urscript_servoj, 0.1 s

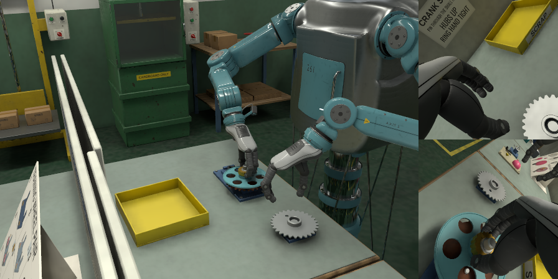R joints 64 24 -86 98 69 -49 -15, 390 24 75, 0 -1 -100, 7 100 -1, 35, tips 14 21 124, 22 70 125, 4 72 125. L joints 14 57 -19 127 42 -69 27, 424 283 143, 0 0 -100, -97 26 0, 52, tips 15 -13 124, 21 -80 126, 4 -81 125. Torso joints 358. Base. Camera 880 951 624, -34 -85 -39, -92 39 -3
servoj([1.1091, 0.4229, -1.5017, 1.7095, 1.2075, -0.8606, -0.2690]) # right
rq_move(162) # right
set_thumb([0.014, 0.021, 0.124]) # right
set_index([0.022, 0.070, 0.125]) # right
set_middle([0.004, 0.072, 0.125]) # right
servoj([0.2389, 0.9933, -0.3309, 2.2107, 0.7361, -1.2112, 0.4748]) # left
rq_move(116) # left
set_thumb([0.015, -0.013, 0.124]) # left
set_index([0.021, -0.080, 0.126]) # left
set_middle([0.004, -0.081, 0.125]) # left
set_torso([0.358])
set_base([0.000, 0.000, 0.0000])

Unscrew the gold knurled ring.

servoj([1.1575, 0.3269, -1.4951, 1.4837, 1.6055, -1.0025, -0.9255]) # right
rq_move(203) # right
set_thumb([0.015, 0.041, 0.119]) # right
set_index([0.021, 0.059, 0.122]) # right
set_middle([0.004, 0.065, 0.123]) # right
servoj([0.2408, 0.9928, -0.3311, 2.2081, 0.7382, -1.2108, 0.4729]) # left
rq_move(115) # left
set_index([0.021, -0.081, 0.126]) # left
set_base([0.000, 0.000, -0.0001])
